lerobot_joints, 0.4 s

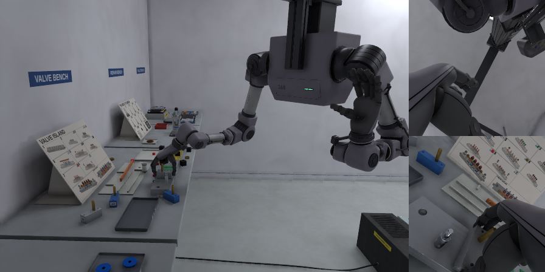R joints -9 19 105 -9 -68 47, 421 -431 56, 1 -2 -100, 79 -62 2, 67, tips 15 6 124, 24 88 125, 5 88 125, -12 42 56, -28 39 51. L joints -40 11 137 7 69 5, 244 277 483, 76 -17 62, 61 -13 -78, 96, tips 15 12 123, 26 -105 124, 5 -106 125, -16 -106 122, -40 -102 103. Torso joints 578. Base. Camera 1039 684 545, -59 -77 -24, -80 60 1
{"right_j1.pos": -9.4, "right_j2.pos": 18.8, "right_j3.pos": 104.7, "right_j4.pos": -8.9, "right_j5.pos": -67.6, "right_j6.pos": 46.9, "right_grip.pos": 70, "right_thumb_x.pos": 15.3, "right_thumb_y.pos": 5.9, "right_thumb_z.pos": 124.2, "right_index_x.pos": 24.3, "right_index_y.pos": 88.4, "right_index_z.pos": 125.3, "right_middle_x.pos": 5.0, "right_middle_y.pos": 88.4, "right_middle_z.pos": 125.4, "right_ring_x.pos": -11.7, "right_ring_y.pos": 41.8, "right_ring_z.pos": 55.9, "right_little_x.pos": -27.6, "right_little_y.pos": 39.3, "right_little_z.pos": 51.4, "left_j1.pos": -40.1, "left_j2.pos": 11.4, "left_j3.pos": 137.4, "left_j4.pos": 7.4, "left_j5.pos": 68.8, "left_j6.pos": 4.6, "left_grip.pos": 100, "left_thumb_x.pos": 15.0, "left_thumb_y.pos": 12.0, "left_thumb_z.pos": 123.1, "left_index_x.pos": 25.9, "left_index_y.pos": -105.5, "left_index_z.pos": 124.4, "left_middle_x.pos": 5.0, "left_middle_y.pos": -106.2, "left_middle_z.pos": 125.3, "left_ring_x.pos": -16.1, "left_ring_y.pos": -106.3, "left_ring_z.pos": 121.7, "left_little_x.pos": -39.7, "left_little_y.pos": -102.1, "left_little_z.pos": 103.2, "t1.pos": 578.2, "forward.pos": 0.0, "left.pos": 0.0, "turn_left.pos": 0.0}

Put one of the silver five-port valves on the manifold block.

{"right_j1.pos": -9.4, "right_j2.pos": 18.8, "right_j3.pos": 104.7, "right_j4.pos": -9.0, "right_j5.pos": -67.5, "right_j6.pos": 47.0, "right_grip.pos": 82, "right_thumb_x.pos": 15.2, "right_thumb_y.pos": -2.6, "right_thumb_z.pos": 124.2, "right_index_x.pos": 25.4, "right_index_y.pos": 95.3, "right_index_z.pos": 125.2, "right_middle_x.pos": 5.0, "right_middle_y.pos": 95.3, "right_middle_z.pos": 125.4, "right_ring_x.pos": -11.6, "right_ring_y.pos": 40.5, "right_ring_z.pos": 58.8, "right_little_x.pos": -27.5, "right_little_y.pos": 38.0, "right_little_z.pos": 53.3, "left_j1.pos": -40.1, "left_j2.pos": 11.4, "left_j3.pos": 137.4, "left_j4.pos": 7.4, "left_j5.pos": 68.8, "left_j6.pos": 4.6, "left_grip.pos": 100, "left_thumb_x.pos": 15.0, "left_thumb_y.pos": 11.9, "left_thumb_z.pos": 123.1, "left_index_x.pos": 25.9, "left_index_y.pos": -105.4, "left_index_z.pos": 124.4, "left_middle_x.pos": 5.0, "left_middle_y.pos": -106.2, "left_middle_z.pos": 125.3, "left_ring_x.pos": -16.1, "left_ring_y.pos": -106.3, "left_ring_z.pos": 121.7, "left_little_x.pos": -39.7, "left_little_y.pos": -102.0, "left_little_z.pos": 103.2, "t1.pos": 578.2, "forward.pos": -0.2, "left.pos": -0.1, "turn_left.pos": 0.0}
